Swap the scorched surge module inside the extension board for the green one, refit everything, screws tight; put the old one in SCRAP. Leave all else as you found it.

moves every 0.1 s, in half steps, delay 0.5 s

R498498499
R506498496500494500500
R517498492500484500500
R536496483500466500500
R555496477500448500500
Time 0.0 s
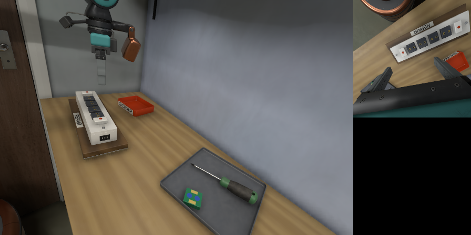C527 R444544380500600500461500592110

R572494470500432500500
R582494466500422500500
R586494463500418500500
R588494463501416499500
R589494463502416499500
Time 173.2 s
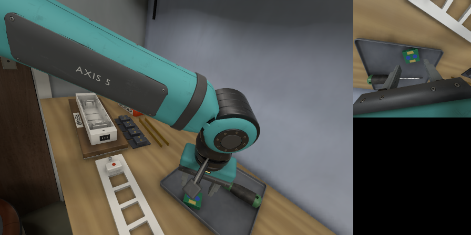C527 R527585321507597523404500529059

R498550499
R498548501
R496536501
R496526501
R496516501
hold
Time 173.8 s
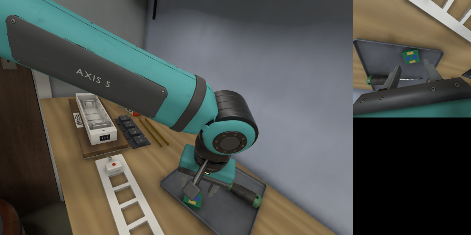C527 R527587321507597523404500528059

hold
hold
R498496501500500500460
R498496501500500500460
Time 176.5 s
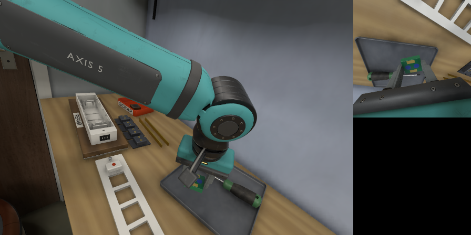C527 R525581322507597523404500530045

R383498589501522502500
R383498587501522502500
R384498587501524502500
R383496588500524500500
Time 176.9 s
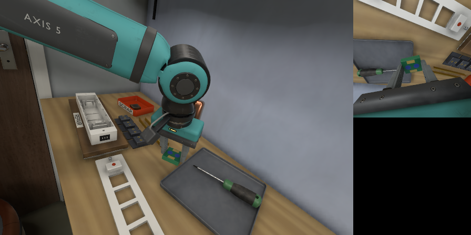C527 R507573336511597522409501541045

R383496587500522500500
R384496588500522500500
R383498587501522502500
R383498587503522500500
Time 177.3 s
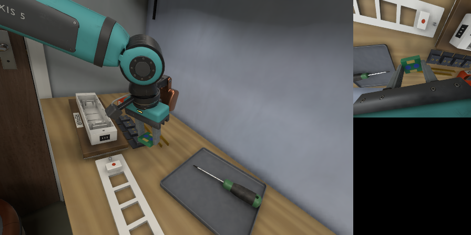C527 R488573351513597520415500552045

R382498587503522500500
R382498587503522500500
R382498585501522501500
R385500586501522501500
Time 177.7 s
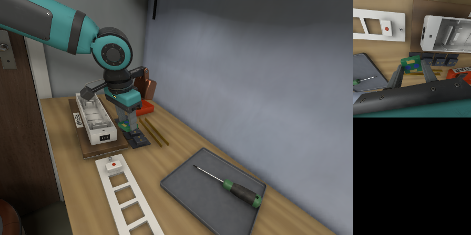C527 R469573365516597518423501563045

R388506584501522501500
R403520573500520500500
R424532557500516500500
R452544534
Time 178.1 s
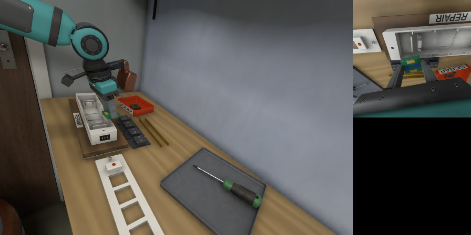C527 R450573379518597517431500573045

R477548515502504501500
R492542504
R498534499
R498522499
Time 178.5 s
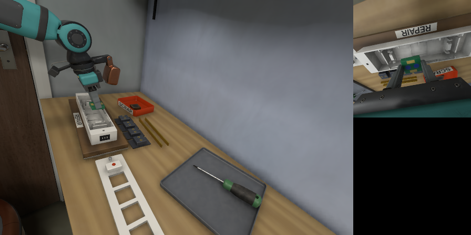C527 R433575393520597514441501581045

R498516499
hold
hold
hold
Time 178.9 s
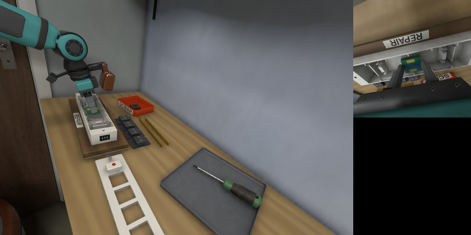C527 R429583396520597514443500582045

hold
hold
hold
R501498496
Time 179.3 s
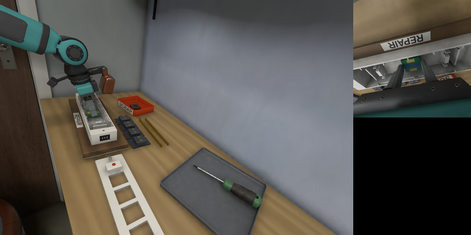C527 R429586396520597514443500582045

hold
hold
hold
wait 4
R498502499502500497500
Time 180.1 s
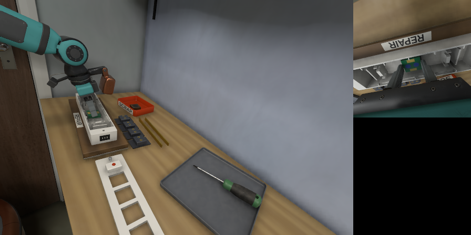C527 R429586396520597514443500582045

R499508497506500492500
R499512497
R499512497
R498510499
R498510499
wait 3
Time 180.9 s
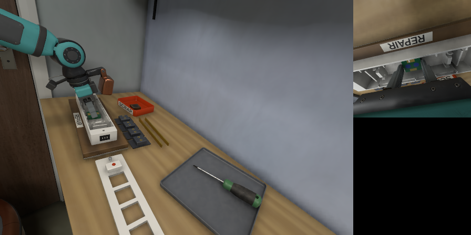C527 R429587395523596516443500582045

R499510497
R499512497
R499516497
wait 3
R498520499
R498524499
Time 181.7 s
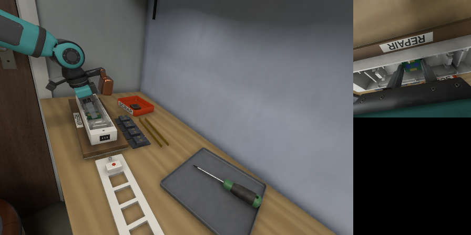C527 R429588396524596516443500582045

R498528499
R498532499
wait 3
R499520497
R499508497
R499500497
R498492499
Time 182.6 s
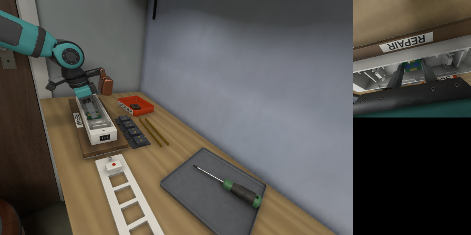C527 R429588396524596517443500582045

R498490499
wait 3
R499494497
R499496497
hold
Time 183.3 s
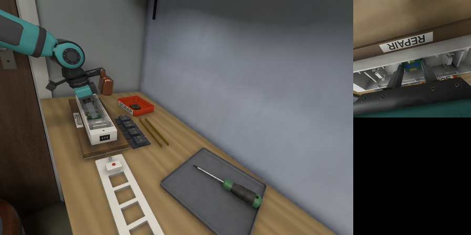C527 R429587396523596516443500582045

hold
R498498499
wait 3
R499498497500500500515
hold
hold
R498498499
hold
hold
R498482499
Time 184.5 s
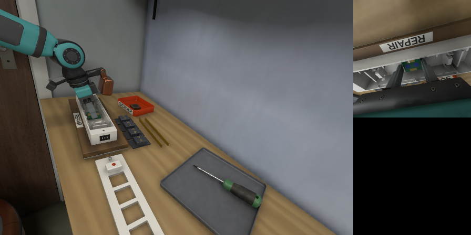C527 R429587396523596516443500582058

R498464499
R498444499
R498436499
R498450499
R498470499
hold
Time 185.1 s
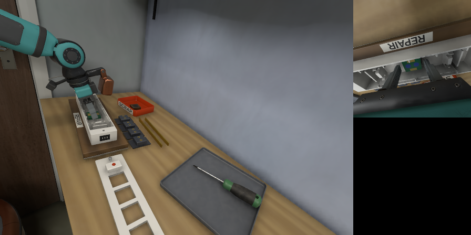C527 R429587395523596516443500582060

hold
hold
R508488498500492500460
R521482498499482502460
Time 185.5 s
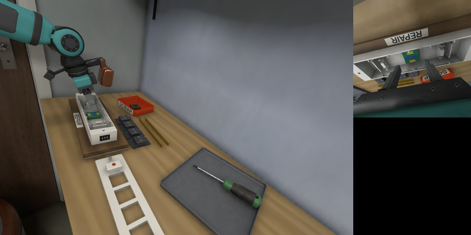C527 R429578395523596516443500582060

R546478498497464505460
R570482497492446507479
R591488497491430508500
R600494494489422509500
R604498493488418508500
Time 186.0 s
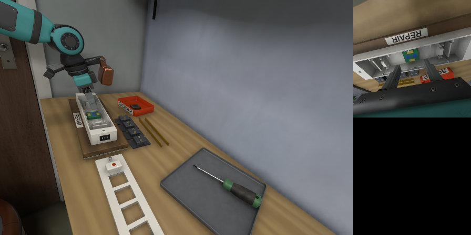C527 R429577396523596516443500582052

R605498492486416504500
R608500492486416503500
R608498492484416502500
R611500490484416500500
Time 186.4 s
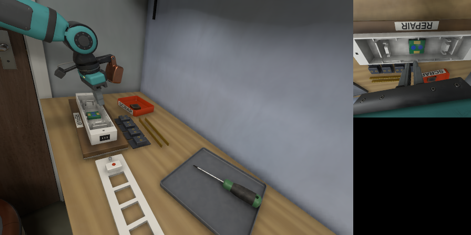C527 R439574395516597518424500565008

R610500491484416498500
R610508490484416496500
R608520491484420496500
R593544490487432495500
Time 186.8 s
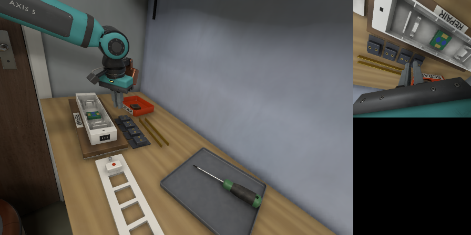C527 R456574394504599515403500523008

R573566493491446496500
R542570496495466497500
R521560496
R507536497
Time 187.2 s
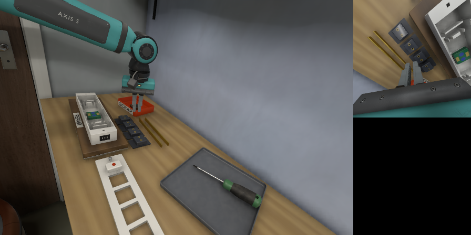C527 R474574393499600507403500476008

R499516497
R498504499
hold
hold
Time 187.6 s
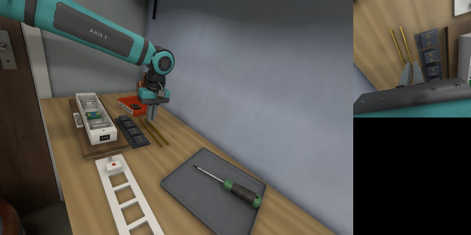C527 R488584392499600500417500445008

hold
hold
hold
hold
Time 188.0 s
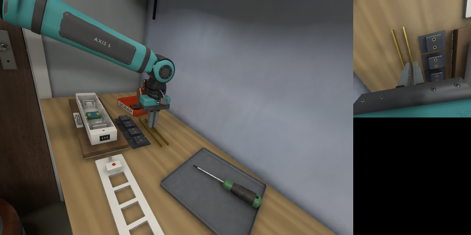C527 R489588392500600500418500443008

R498508499
R500518500
R500526500
R500528500
R498526499
R498522499
R498518499
R498516499
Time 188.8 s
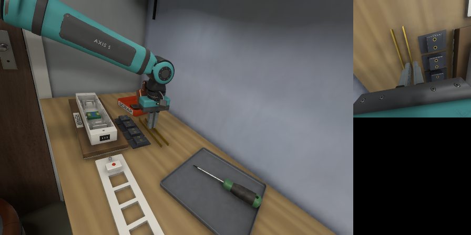C527 R489590392500600500418500443008

R498512499
R498510499
hold
hold
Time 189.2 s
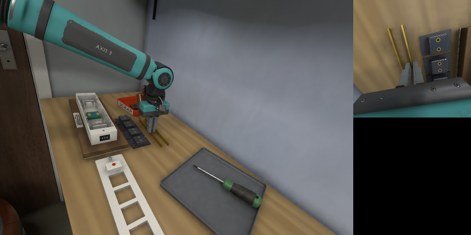C527 R489595392500600500418500443008

hold
hold
R499496497500500500492
hold
